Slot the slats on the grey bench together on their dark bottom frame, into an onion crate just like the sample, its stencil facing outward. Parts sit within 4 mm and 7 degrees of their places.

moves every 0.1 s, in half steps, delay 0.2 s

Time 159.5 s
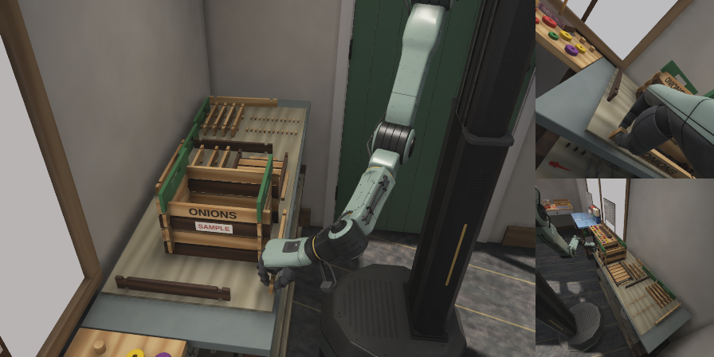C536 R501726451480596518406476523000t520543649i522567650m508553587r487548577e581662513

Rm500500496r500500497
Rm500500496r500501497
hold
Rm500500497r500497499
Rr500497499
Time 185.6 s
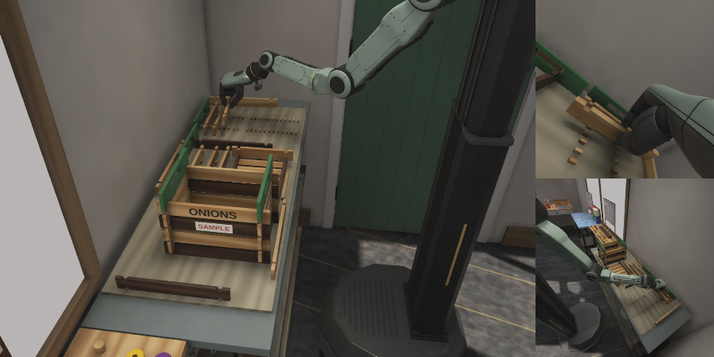C536 R458708669478596517404476516000t519543648i522567650m508552579r487546571e563658598

R521488390499460498500
R521502383499458498500
R522510380499456498500
R522510380499456498500
R522510380499456498500
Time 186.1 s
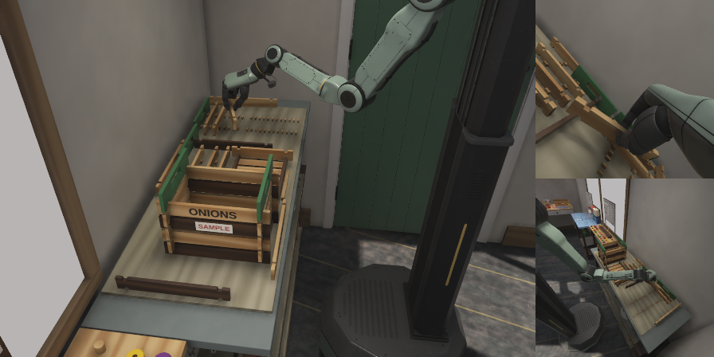C536 R464703640475596511404477482000t519543648i522567650m508552579r487546571e572666587

R524512379498456497500
R524512379498456497500
R522512380499456498500
R522510380499456498500
R522510380499456496500
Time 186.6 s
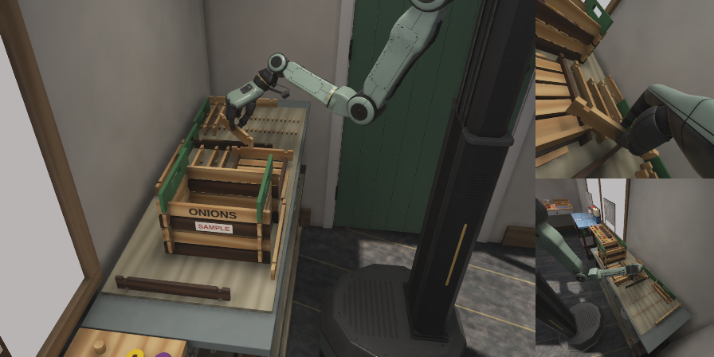C536 R470706607474597502419479446000t519543648i522567650m508552579r487546571e577670578

R522510380499456496500
R522512380499456498500
R522512380499456498500
R522510380499458498500
R523510382499460498500
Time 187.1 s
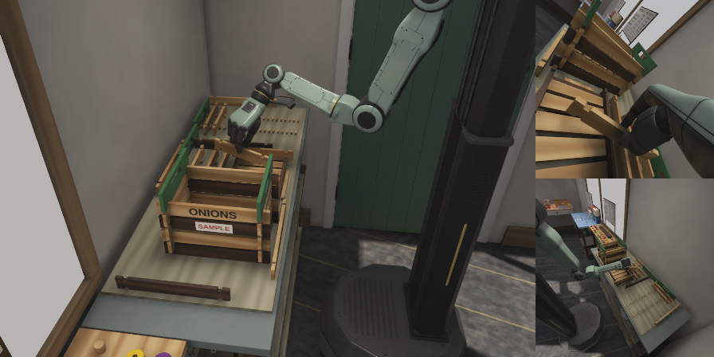C536 R477709575477597493446482418000t519543648i522567650m508552579r487546571e579672570

R522510388498462497500
R518508403498472497500
R513506420497484499500
R511504442498492501500
R509502460
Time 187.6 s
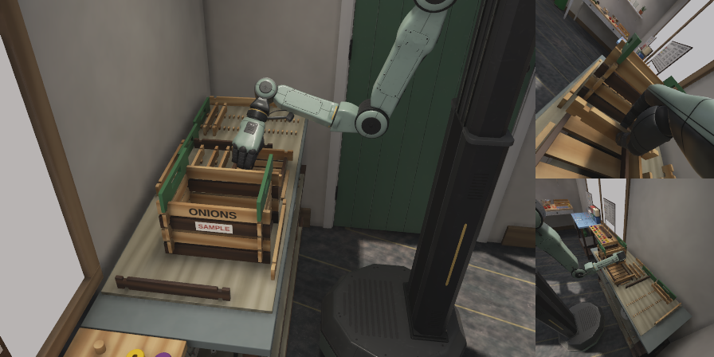C536 R483711545482598487474483405000t519543648i522567650m508552579r487546571e579672564

R505502479497498499500
hold
hold
hold
hold
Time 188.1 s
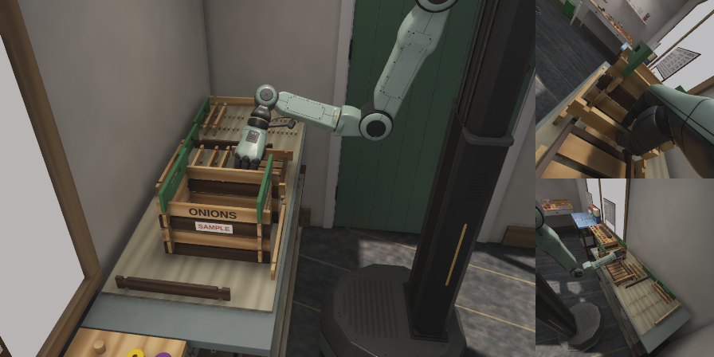C536 R484712538483597486477482404000t519543648i522567650m508552579r487546571e580673563

R499504498
R499508498502500499500
R499510498
R500512500503502501500
R500512500
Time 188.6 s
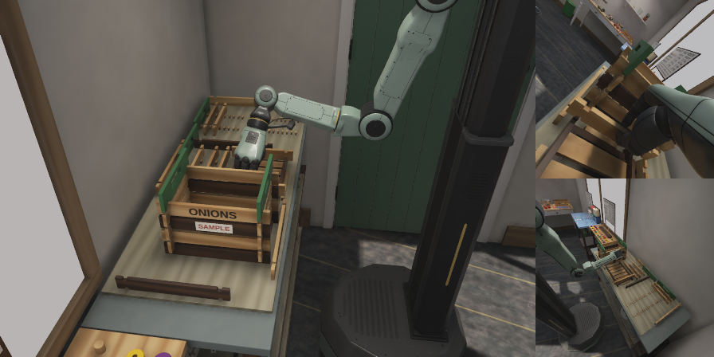C536 R484713538483598486477483404000t519543648i522567650m508552579r487546571e580673563

R502510499
R500510500
R500510500
R500510500
R500510500
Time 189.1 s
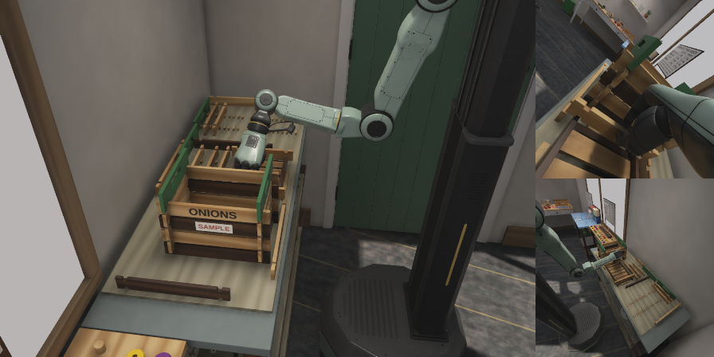C536 R484716538483598488476484404000t519543648i522567650m508552579r487546571e581673563

R500510500
R500512500
R502512499
R502512499
R500500500
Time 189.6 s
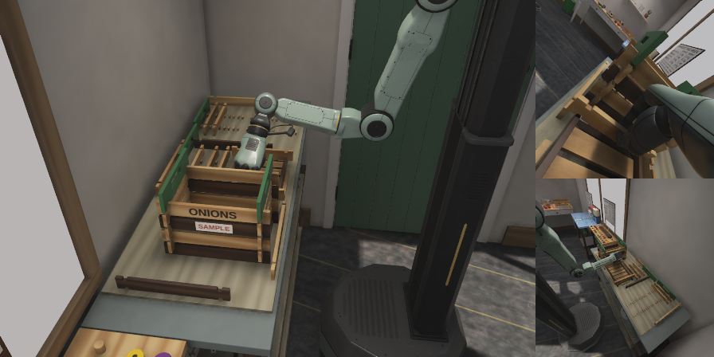C536 R484719538483598487476483404000t519544648i522567650m508552579r487546571e581673563

R500498500
hold
hold
hold
hold
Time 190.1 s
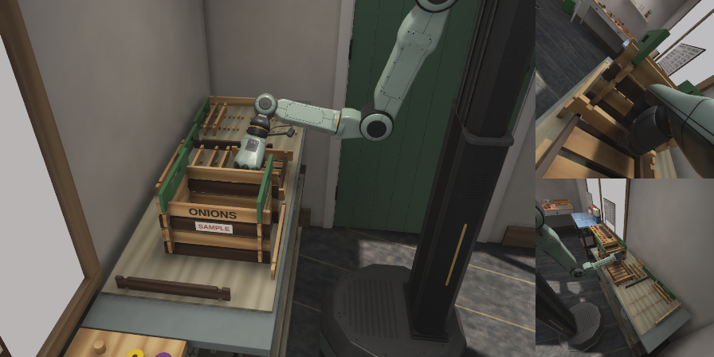C536 R484719538483598488476484404000t519544648i522567650m508552579r487546571e581673563

R502500499
R504498499501500504500
R506496498501500509500
R506494498502500511500
R506494498502500511500
R504498499
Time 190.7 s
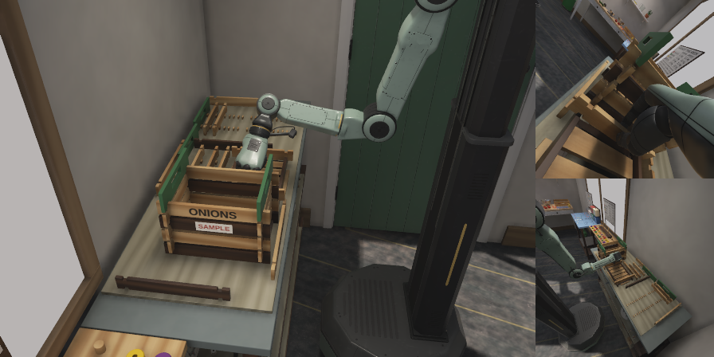C536 R484718538478597489477483404000t519544648i522567650m508552579r487546571e584674562

R500504500
R498508501
R500512500
R503514501
R503512501
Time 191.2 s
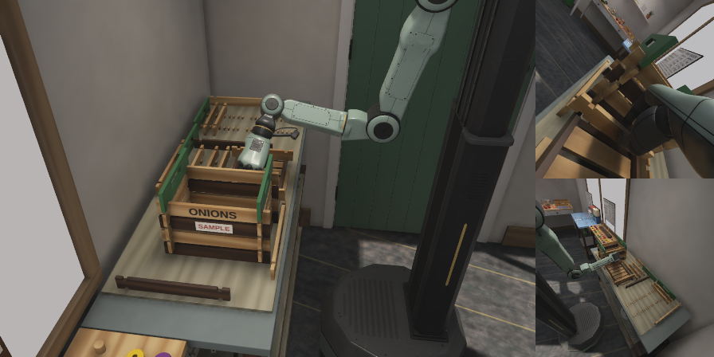C536 R484719538475596489477483404000t519544648i522567650m508552579r487546571e586674562

R502514499
R502514499
R500500500
hold
hold
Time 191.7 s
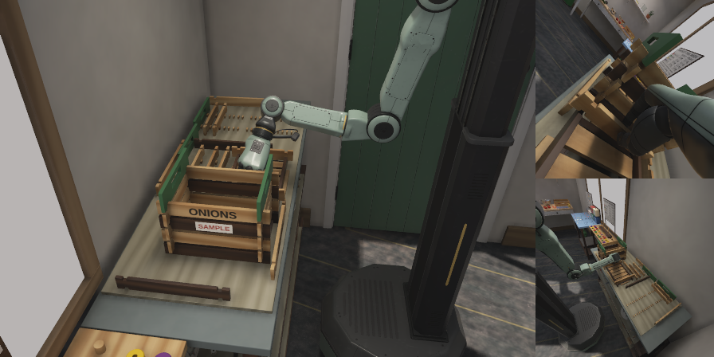C536 R484719538475596489477483404000t518545647i522568650m508552579r487546571e586674562

hold
hold
hold
R502488499
R502478499
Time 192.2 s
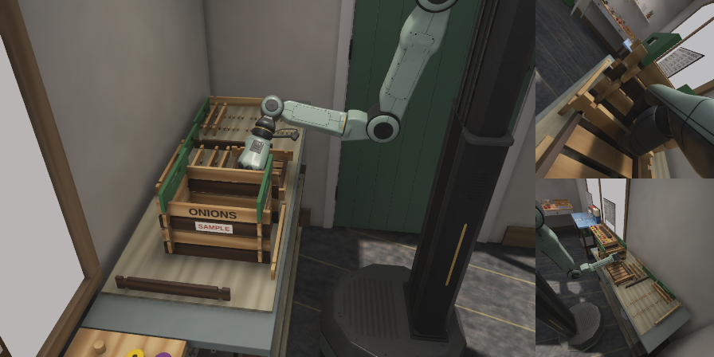C536 R484719538475596489477483404000t518545647i522567650m508552579r487546571e586674562

R502472499
R500474500
R500484500
hold
hold
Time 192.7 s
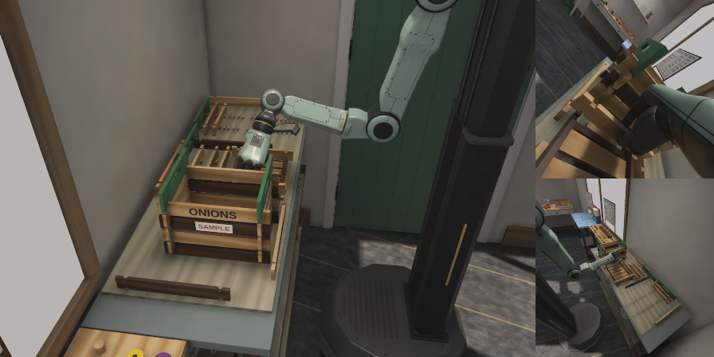C536 R485714538475596489477483404000t518545647i522567650m508552579r487546571e585674562

hold
R503502501502500503500
R504502499503500508500
R504506499502500511500
R504508499502500511500
R502510499503500508500
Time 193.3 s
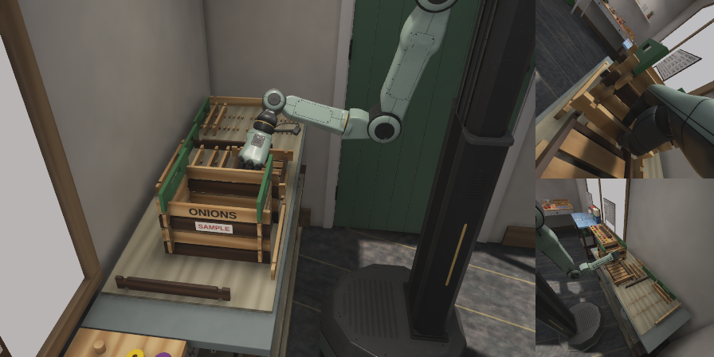C536 R485714538472595490478484404000t518545647i522567650m508552579r487546571e588674561

R500512500
R500512500
R500512500
R500510500
R500510500
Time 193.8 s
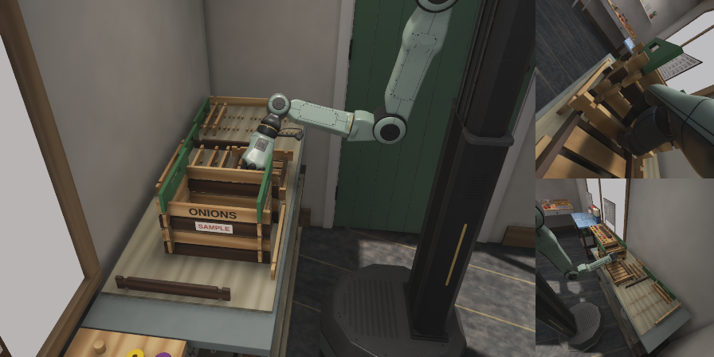C536 R485717537467594492478484404000t518545647i522567650m508552579r487546571e590675561

R500510500
R500512500
R502516499
R500498500
R500492500
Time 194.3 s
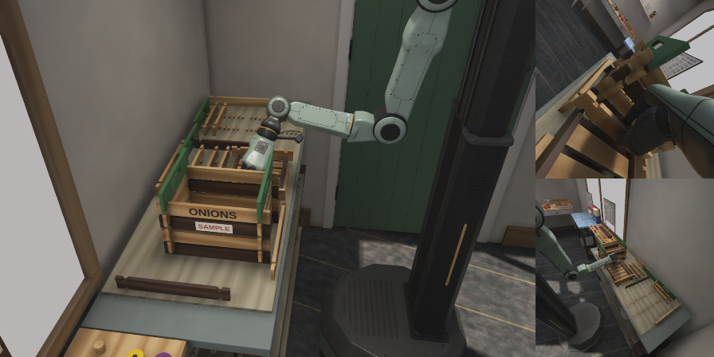C536 R485720538467594492478484404000t518545647i522568650m508552579r487546571e590675561

R502496499
hold
hold
hold
hold
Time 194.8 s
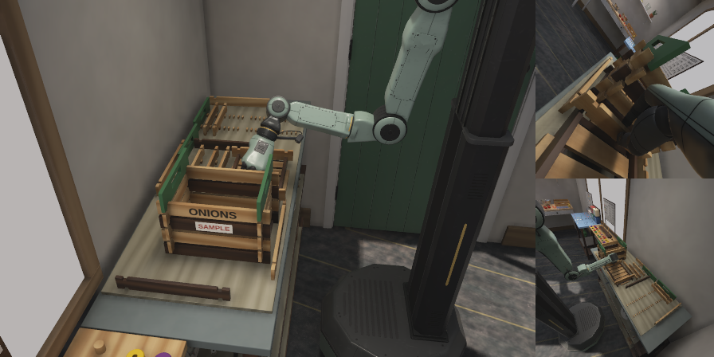C536 R485719538467594492478484404000t518545647i522567650m508552579r487546571e590675561

R506498501500500507500
R506498501501500512500
R503500501
R502504499
R500510500
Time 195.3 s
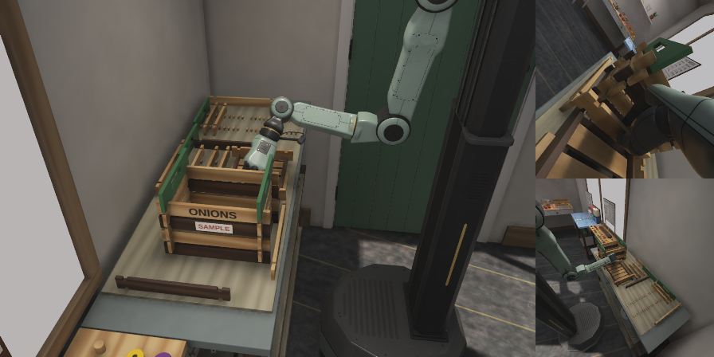C536 R486719538463592492479483404000t518545647i522567650m508552579r487546571e593675561

R500512500
R503516501
R502516499
R503512501
R500498500500500500500
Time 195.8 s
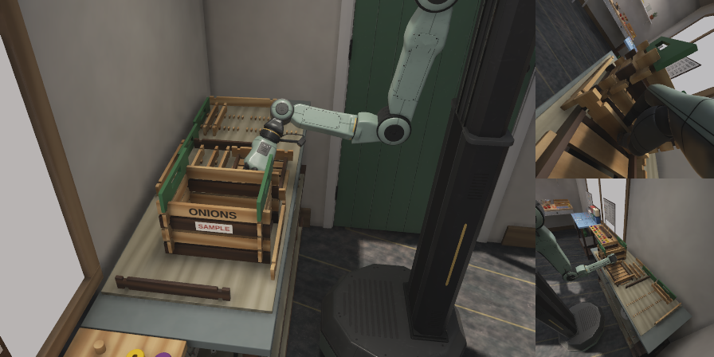C536 R485720538462592492479483404000t517545647i522568650m508552579r487546571e594675561

R502498499
hold
hold
hold
hold
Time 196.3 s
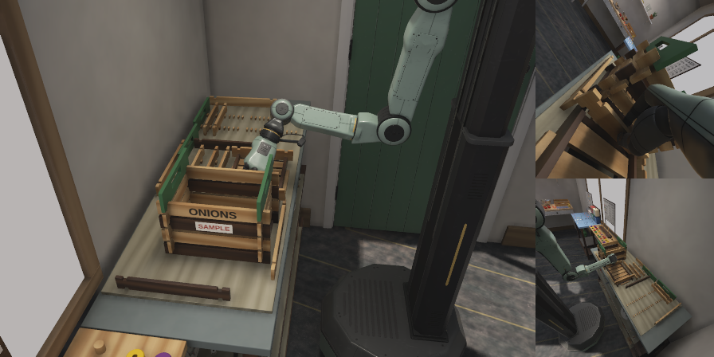C536 R485720538462592492479483404000t517545647i522568650m508552579r487546571e594675561

R504492499502500499500
R504482499
R504476499
R504476499
R500486500
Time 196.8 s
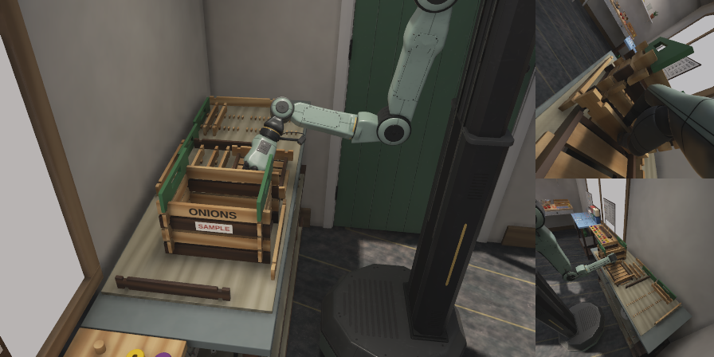C536 R486717538462592493479484404000t517545647i522568650m508552579r487546571e594675561

R497496499
hold
hold
hold
R504500499502500506500
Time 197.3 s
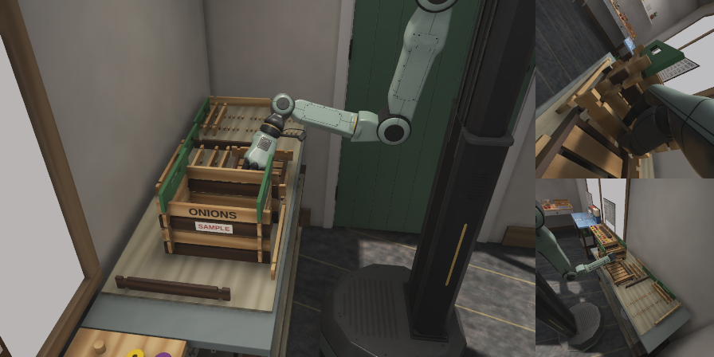C536 R486716538462592493479484404000t517545647i522568650m508552579r487546571e594675561

R504504499504500512500
R504508499502500511500
R502510499
R500510500
R500510500
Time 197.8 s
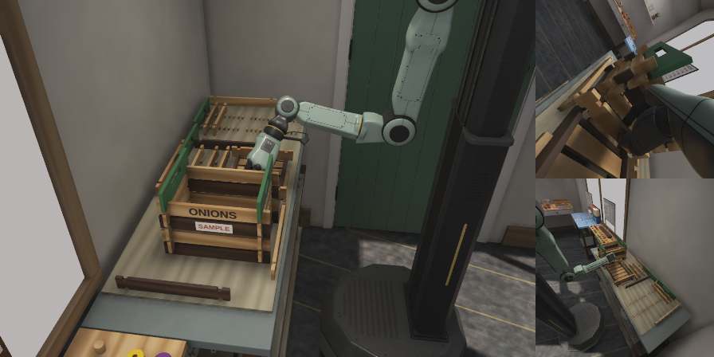C536 R486717537457590494480484403000t517545647i522568650m508552579r487546571e597675560

R500512500
R500512500
R500510500
R501514502
R500500500
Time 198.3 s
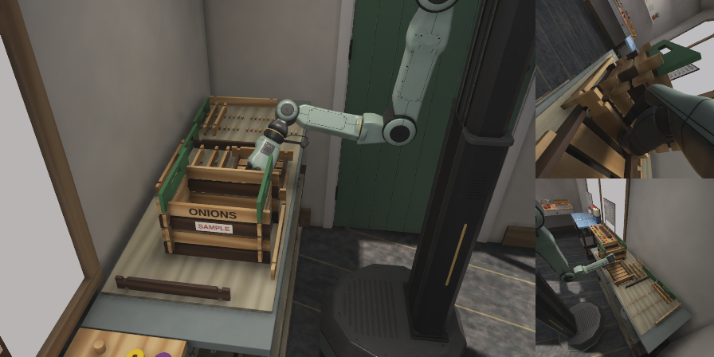C536 R486719537456590494480484403000t517545647i522568650m508552579r487546571e597675560

hold
hold
hold
hold
hold
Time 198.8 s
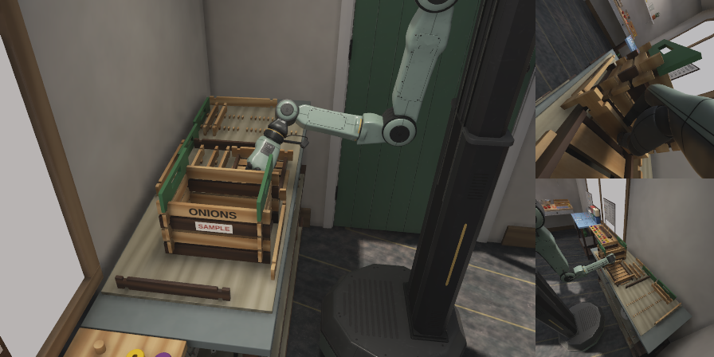C536 R486719537457590494480484403000t517545647i522568650m508552579r487546571e597676560

R500494500
R500488500
R500486500
R500486500
hold
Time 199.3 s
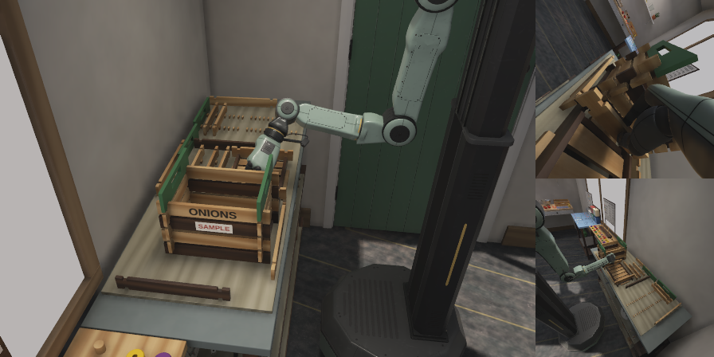C536 R486717537457590494480484403000t517545647i522568650m508552579r487546571e597676560

hold
hold
R500498500501500502500
R498498501502500506500
R498502501500500507500
R501506502
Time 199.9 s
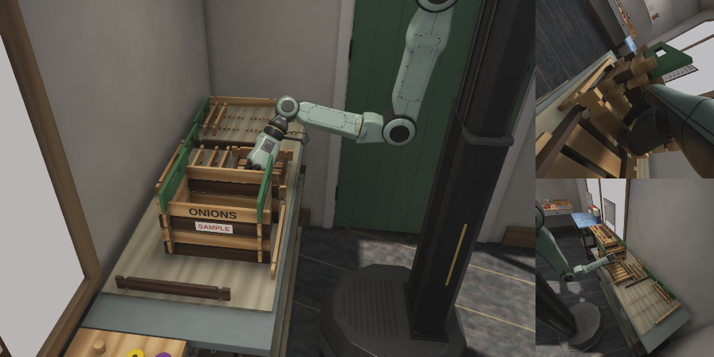C536 R486716537456589495480484403000t517545647i522568650m508552579r487546571e598676560

R501510502
R500512500
R500512500
R502512499
R502510499
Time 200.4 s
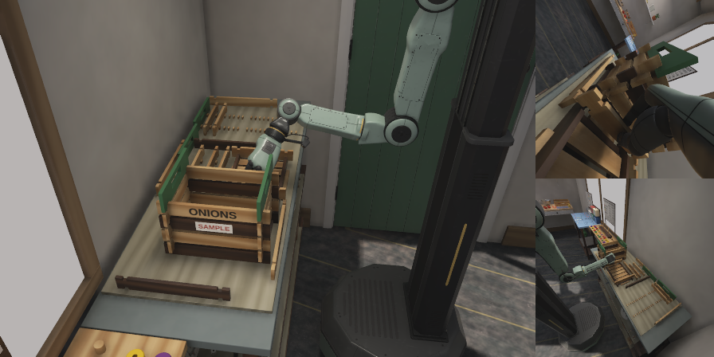C536 R486718538453588494480484403000t517545647i522568650m508552579r487546571e599676560

R500510500
R500512500
R502516499
R500500500
hold
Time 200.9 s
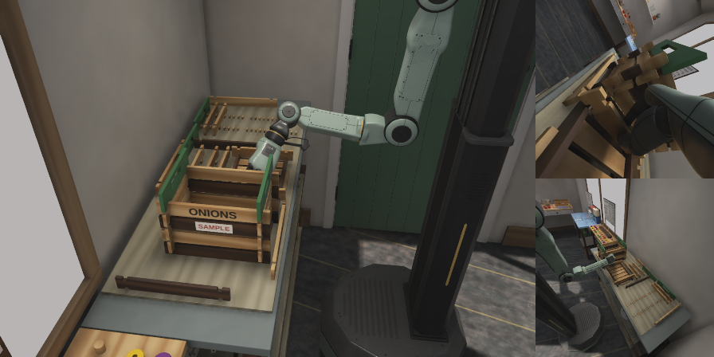C536 R485720538453588494481483403000t517545647i522568650m508552579r487546571e599676560

hold
hold
hold
hold
R502500499
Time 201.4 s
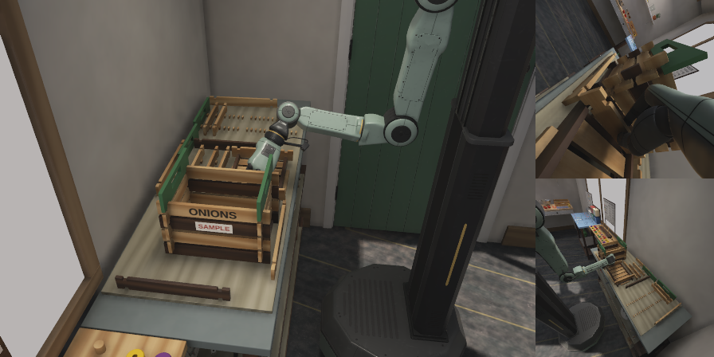C536 R485720538453588494480484403000t517545647i522568650m508552579r487546571e599676560

R504500499499500503500
R506498498500500507500
R507496500502500511500
R509492499501500512500
R508494497
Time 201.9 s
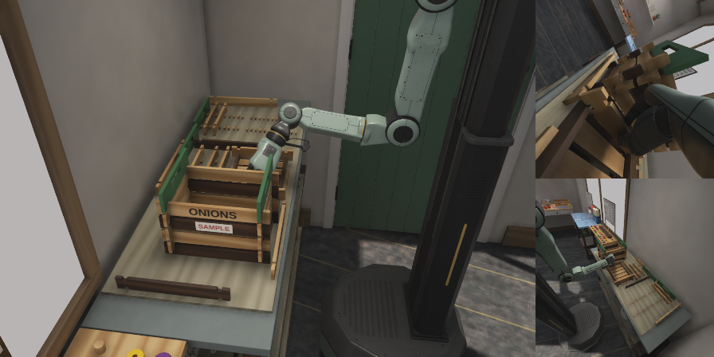C536 R486720538449586495481483403000t517545647i522568650m508552579r487546571e601676559

R506500498501500504500
R504506499
R504508499500500500500
R504512499
R504514499
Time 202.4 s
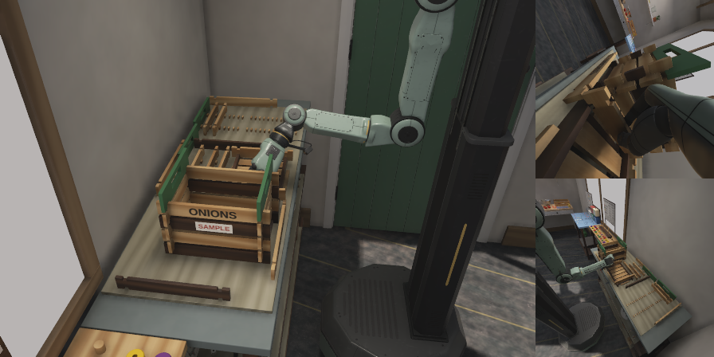C536 R486720538446584495481482403000t516545647i522568650m508552579r487546571e603676559

R504512499
R503512498
hold
hold
R502488499
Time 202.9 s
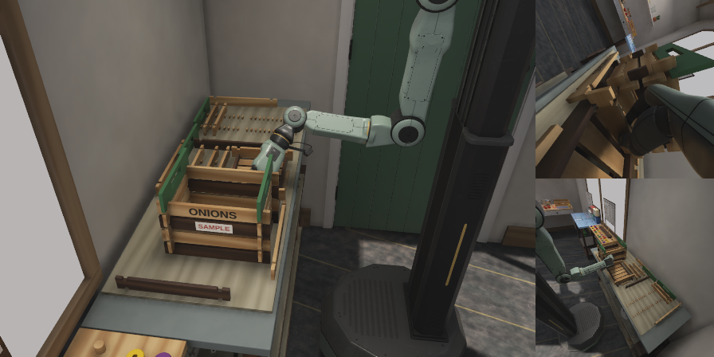C536 R486721538446584495481482403000t515545647i522568650m508552579r487546571e604676559

R502468503
R504454519
R511450541
R513448569499500503500
R510452592
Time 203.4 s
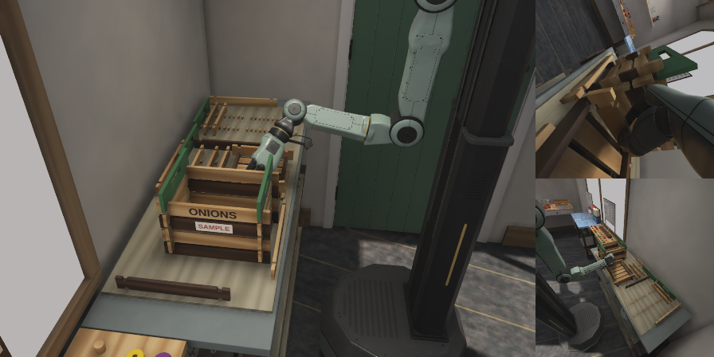C536 R487714541446584495482482403000t517547647i521570651m508552579r487546571e603676559

R508468618504502502500i503480495
R507486641504504502500i505470493
R501500654
R496510483499500498500 B500500500
hold
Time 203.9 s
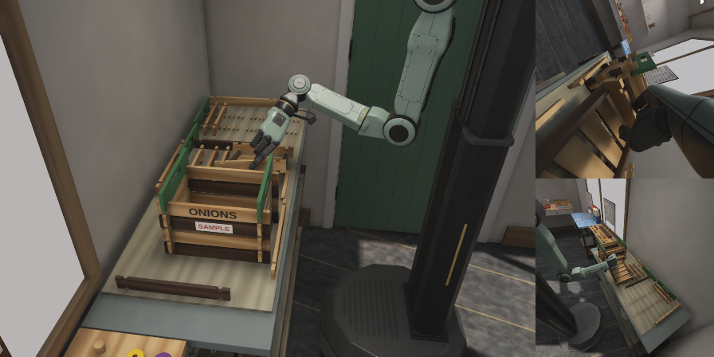C536 R490702564443582492484480403017t521558643i515637642m508552579r487546571e598675563

Ri503463507
hold
hold
hold
R499502513i502482501
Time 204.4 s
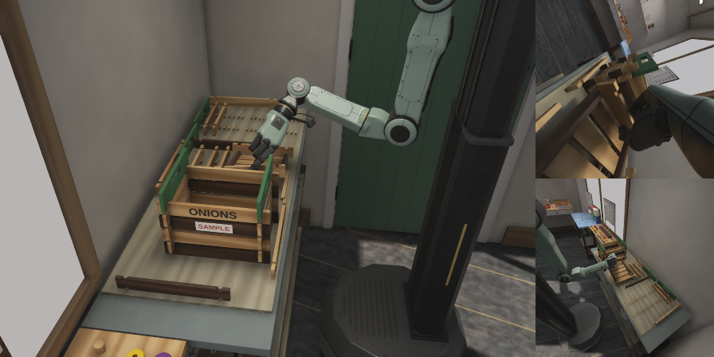C536 R489704555444582491485479403003t521559643i516608652m508552579r487546571e601676560

Ri501488501
hold
R501504509
R500504507
R499504503
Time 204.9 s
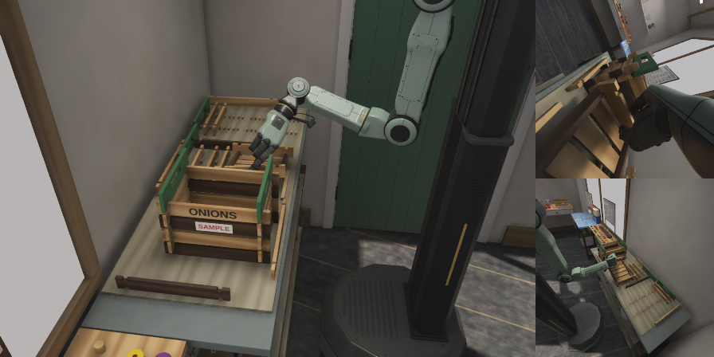C536 R489705555444582491485479403004t521559643i516610651m508552579r487546571e601676560

R498504501i501492501
R500504500
R500504500
R499502498
R499502498
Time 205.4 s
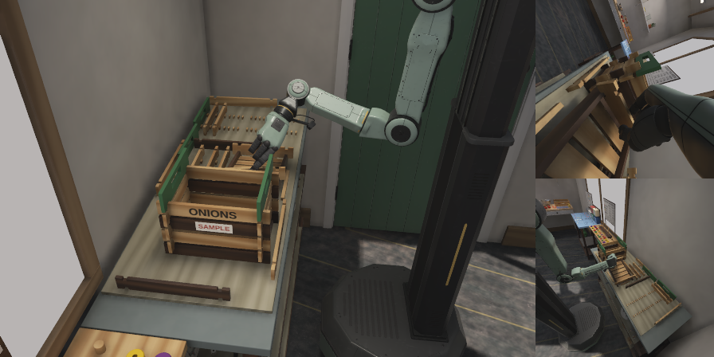C536 R489706554444582491485480403003t521559643i517610651m508552579r487546571e601676560

R499504498
R498506497
R498506494
R498506494
R498506494
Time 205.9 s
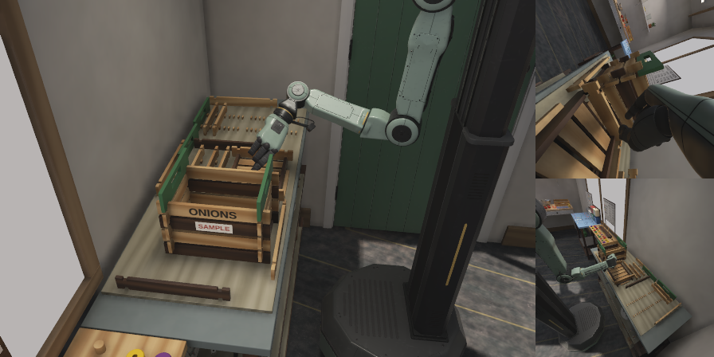C536 R489707553444582492484480403000t521559643i517603652m508552579r487546571e602676560

R498506494
R500506493
R500506493
R498506494
R498508494
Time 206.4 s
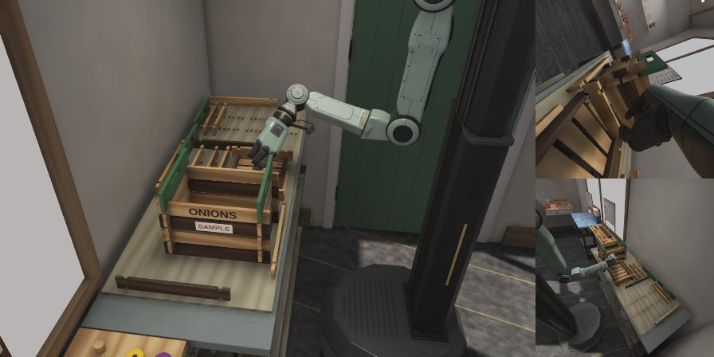C536 R488709551444582492485480403000t521559643i517603652m508552579r487546571e602676560

R498508494
R500506493
R500506493
R498506494
R498506494
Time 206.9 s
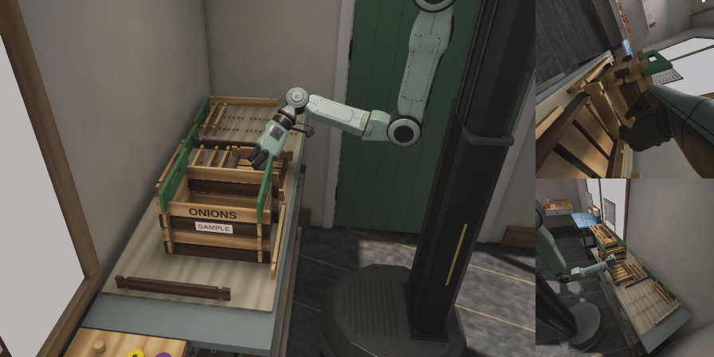C536 R488711549444582492485480403000t521559643i517603652m508552579r487546571e602676560

R498506494
R498508494
R498506494
R500506493
R500506493
